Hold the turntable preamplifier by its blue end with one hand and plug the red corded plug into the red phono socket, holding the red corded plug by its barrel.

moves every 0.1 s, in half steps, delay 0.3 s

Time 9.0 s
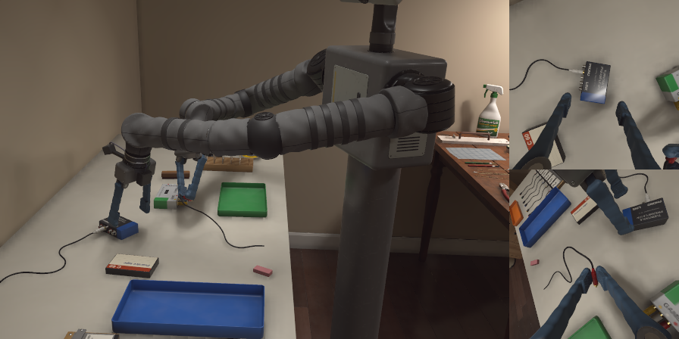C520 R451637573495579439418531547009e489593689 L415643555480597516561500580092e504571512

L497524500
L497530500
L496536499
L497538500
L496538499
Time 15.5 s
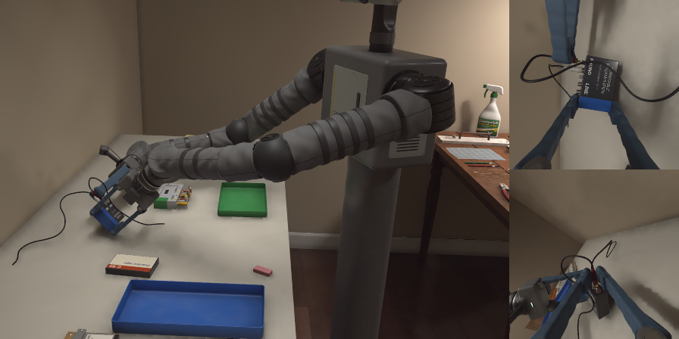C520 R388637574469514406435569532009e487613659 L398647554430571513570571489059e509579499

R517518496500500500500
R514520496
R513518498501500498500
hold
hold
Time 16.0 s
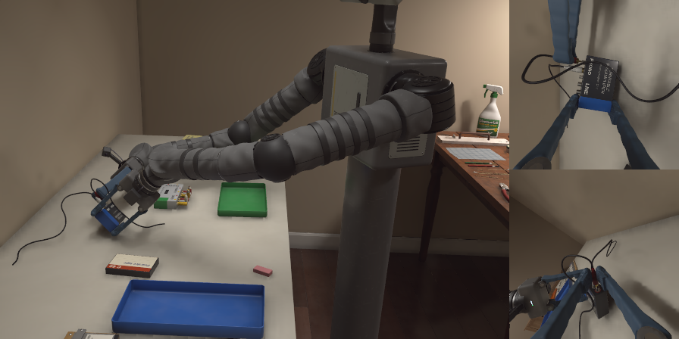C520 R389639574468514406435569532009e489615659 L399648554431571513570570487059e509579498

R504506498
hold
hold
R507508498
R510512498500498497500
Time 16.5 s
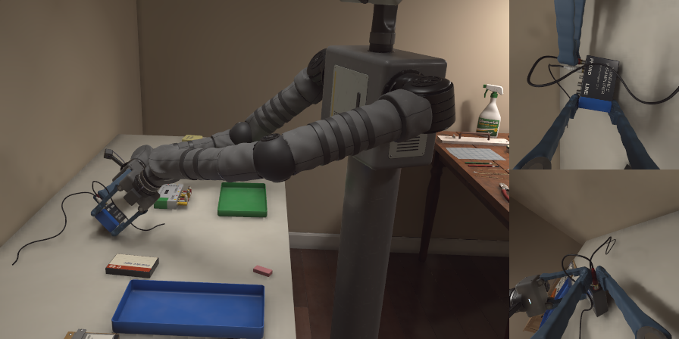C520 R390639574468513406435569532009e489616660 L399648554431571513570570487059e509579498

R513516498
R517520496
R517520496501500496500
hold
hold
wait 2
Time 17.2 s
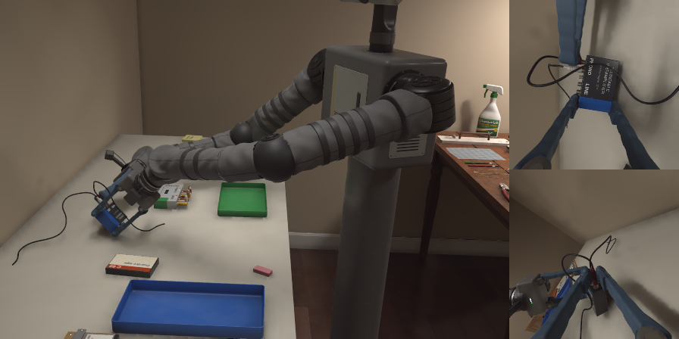C520 R391640574468513406436570532009e491617660 L399648554431571513570570487059e509579498

R508514497
R510516498
hold
R510516498
R510516498501498498500
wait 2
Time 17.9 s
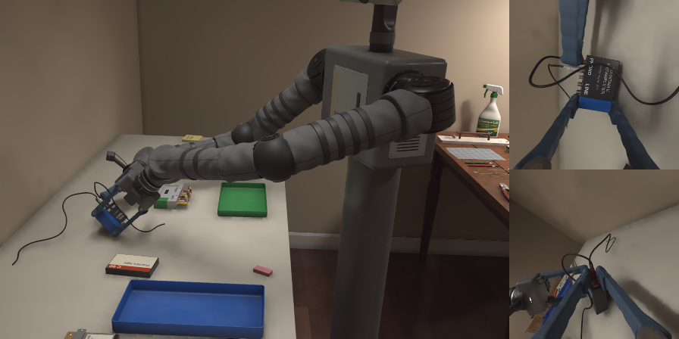C520 R391640574467513406436570532009e491617660 L399648554431571513570570487059e509579498

R504510498506502500500
R497500500510504501500
R492492501513508500500
R487484502513508500500
R490486502
R495490503504504501500
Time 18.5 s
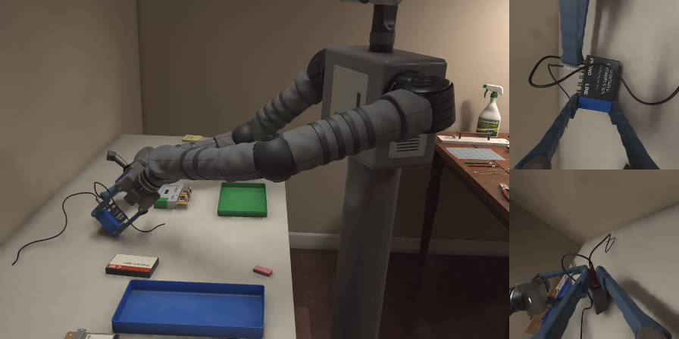C520 R391640574466515407437569535009e491617662 L399648554431571513570570487059e509579498

R500498503
R504502501499502502515
hold
hold
hold
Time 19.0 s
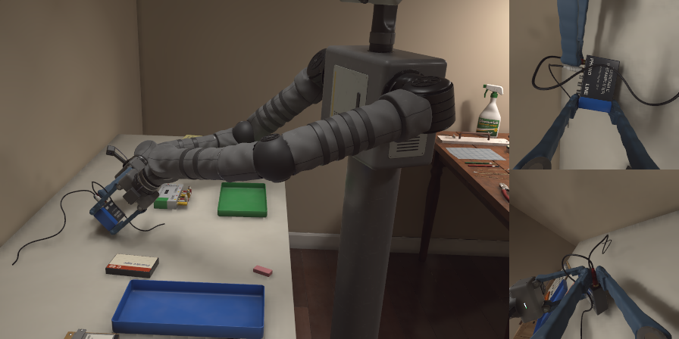C520 R390639574462519410438567540009e492616665 L398647555430570513569571489059e509580498

hold
hold
R502500501
R502498510
R504492520
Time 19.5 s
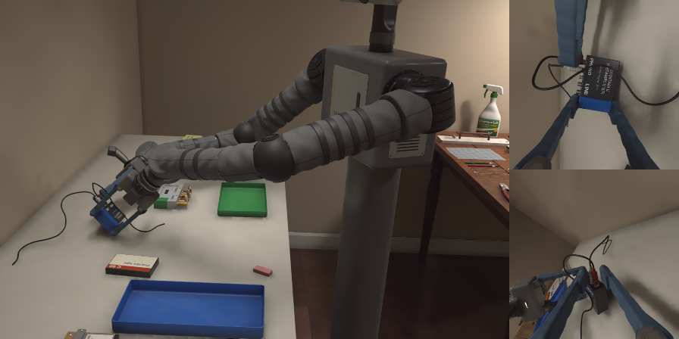C520 R390639574462519409438567540024e492617665 L398648554430571513570571489059e509580499

R507486535
R509478548500498500536
R509472563
R508466570e516486551 L500498500
R506464569500500500500e516486548 L500488500
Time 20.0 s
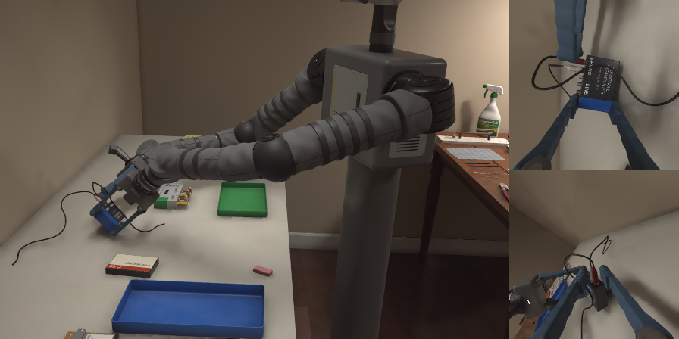C520 R391638578462519410438567540024e494616669 L398647554430571513570571489059e509579499

R504468559e513486540 L500478500
R503478539e506490526 L506468500504494495500
L508468499506488490500
L517474499512478484500
L521484500513472479500
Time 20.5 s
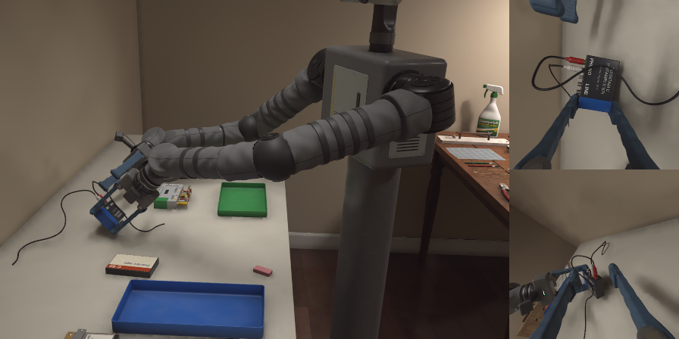C520 R393630593462519409438567540060e496613679 L398645554431571513570571489059e509578498

L524492500515468476500
L524496500517466475500
L524498500517466475500
L527498499517466475500
L527500499517466475500
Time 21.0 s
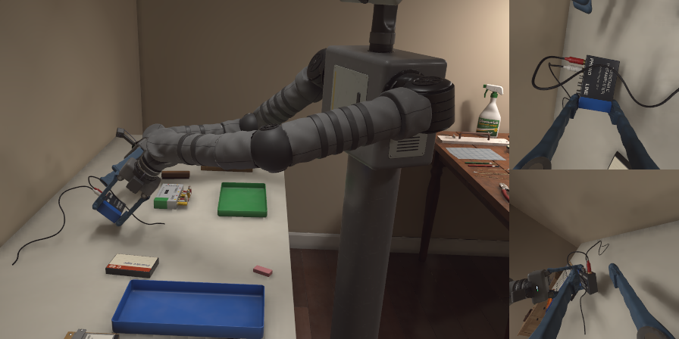C520 R393630594462519409438567540060e497613679 L402641554440580507580559511059e507573500

L526504501517466475500
L526506501517466475500
L524506500517466475500
L526506501517466475500
L526508501517466475500
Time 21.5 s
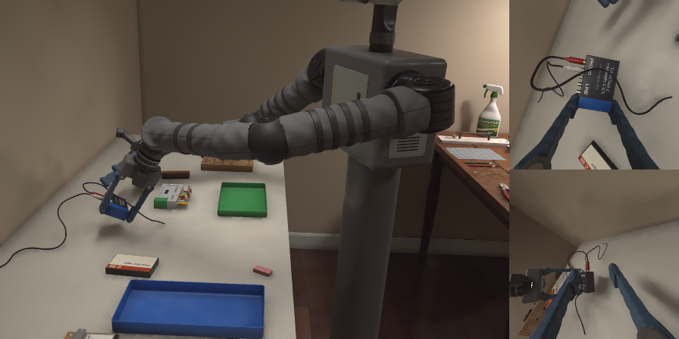C520 R393630594462519409438567540060e496613679 L408642554455589504583540538059e505571504

L526510501515466476500
L526512501515466476500
L526514501515466476500
L526514501515468476500
L523518501514470478500
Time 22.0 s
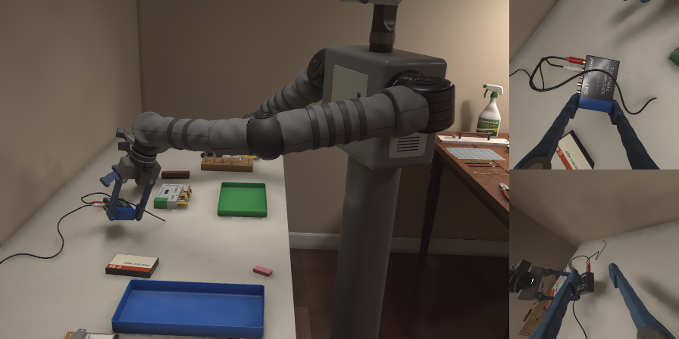C520 R393630594462519409438567540060e496613679 L413644554470595505577521560059e504571510

L518520500513474482500
L513526500509480487500
L510528501507486492500
L504532501
L502534501501498498500
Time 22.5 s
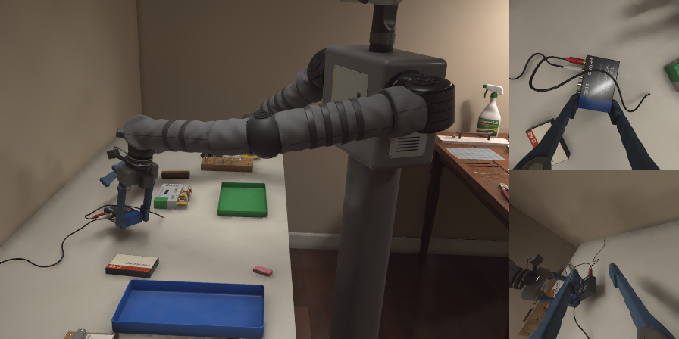C520 R393630594462519409438567540060e496613679 L418648554485598510562501579059e504572515

L499530502
L499524502
hold
L500508500500500500527
hold
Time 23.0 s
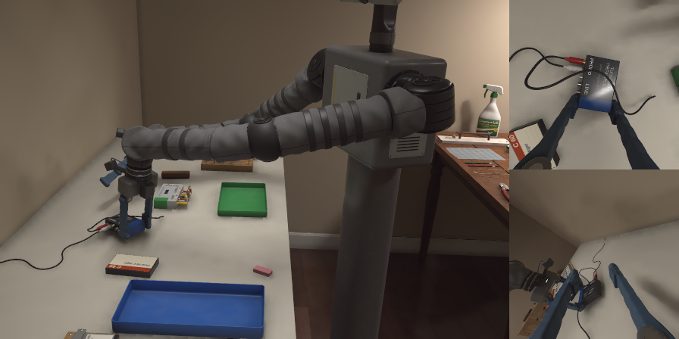C520 R393630594462519409438567540060e496613679 L419654554487599511559499580059e504576519

hold
L500500500
hold
hold
hold
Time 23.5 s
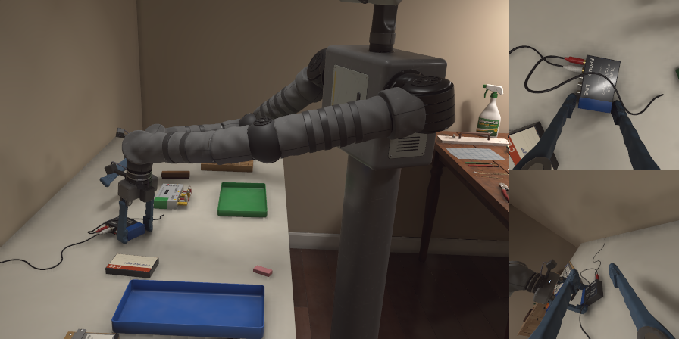C520 R393630594462519409438567540060e496613679 L419656554487599511560499580086e504576519

hold
L500488500
L501476498
L501456498
L503444497
L503434497e496472470
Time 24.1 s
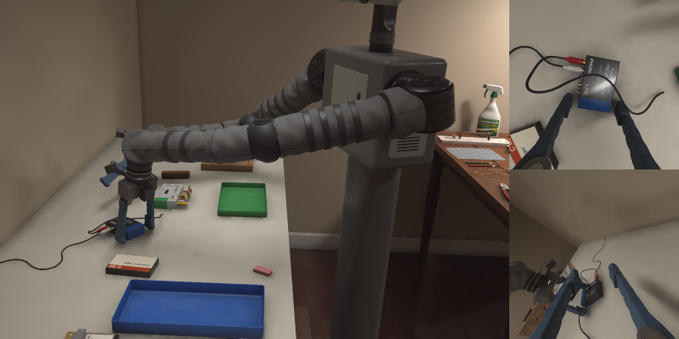C520 R393630594462519409438567540060e496613679 L419653554487599511559499580086e504575518

L504434498
L503442497
L501456498
L501474498
hold
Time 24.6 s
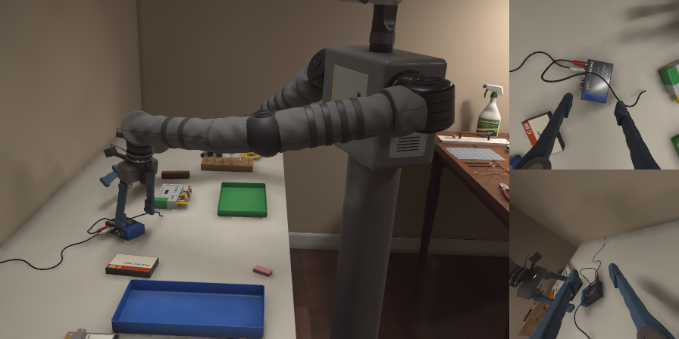C520 R393630594462519409438567540060e496613679 L419640554487599511559499580086e504569512

hold
hold
hold
hold
hold
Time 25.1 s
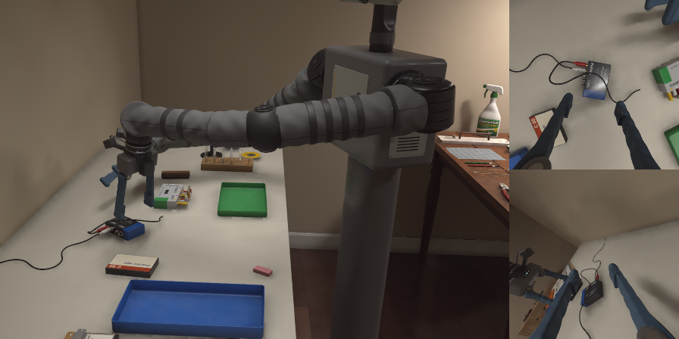C520 R393630594462519409438567540060e496613679 L419638553487599511559499580086e503567511

hold
hold
hold
hold
hold
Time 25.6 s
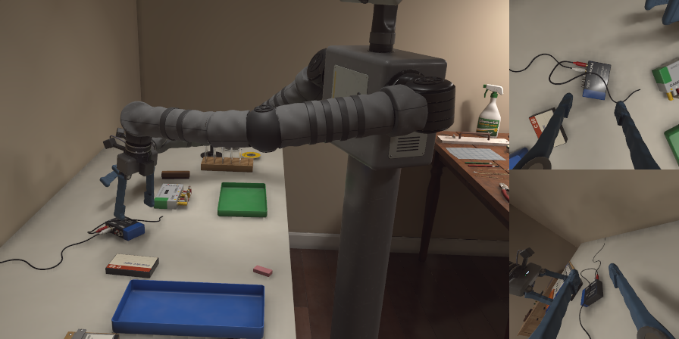C520 R393630594462519409438567540060e496613679 L419638553487599511559499580086e503567511

done
